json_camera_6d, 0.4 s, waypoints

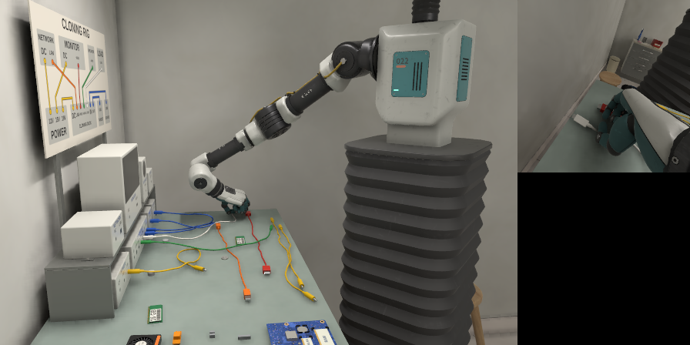R -76 149 1512, 10 82 57, 98 -18 8, 0, tips 18 36 107, 18 58 108, 6 43 74, -10 40 66, -21 39 60. Base. Camera 470, 0 -98 -21
{"arm": {"position": [-0.076, 0.149, 1.512], "rotation": [-0.165, -0.551, 0.818, 0.981, -0.177, 0.078], "gripper": 0.000, "thumb": [0.018, 0.036, 0.107], "index": [0.018, 0.058, 0.108], "middle": [0.006, 0.043, 0.074], "ring": [-0.010, 0.040, 0.066], "little": [-0.021, 0.039, 0.060]}, "base": [0.000, 0.000, 0.000]}

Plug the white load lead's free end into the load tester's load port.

{"arm": {"position": [-0.076, 0.158, 1.513], "rotation": [-0.165, -0.550, 0.818, 0.981, -0.176, 0.080], "gripper": 0.000, "thumb": [0.018, 0.039, 0.107], "index": [0.020, 0.049, 0.107], "middle": [0.006, 0.043, 0.074], "ring": [-0.010, 0.040, 0.066], "little": [-0.021, 0.039, 0.060]}, "base": [0.000, 0.000, 0.000]}
